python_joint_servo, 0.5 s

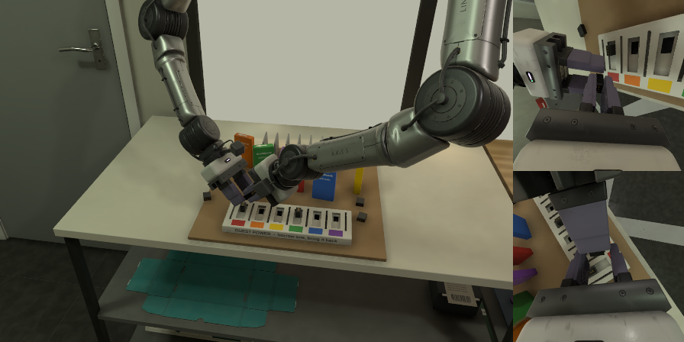R joints 9 38 -72 89 76 -25 -71, 233 -99 97, 0 71 -71, 100 0 0, 35. L joints 38 17 -115 86 8 -15 -61, 233 -69 116, 0 -71 -71, 0 71 -71, 11. Torso joints 650. Base. Camera 887 405 692, -69 -49 -54, -57 82 -1
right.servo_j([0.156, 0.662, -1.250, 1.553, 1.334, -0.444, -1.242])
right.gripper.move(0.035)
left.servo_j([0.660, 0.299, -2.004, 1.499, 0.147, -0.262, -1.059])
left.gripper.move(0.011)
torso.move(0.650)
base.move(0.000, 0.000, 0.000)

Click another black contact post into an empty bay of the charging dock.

right.servo_j([0.077, 0.758, -1.153, 1.698, 0.946, -0.592, -0.722])
right.gripper.move(0.036)
left.servo_j([0.709, 0.366, -2.065, 1.737, 0.275, -0.648, -0.978])
left.gripper.move(0.000)
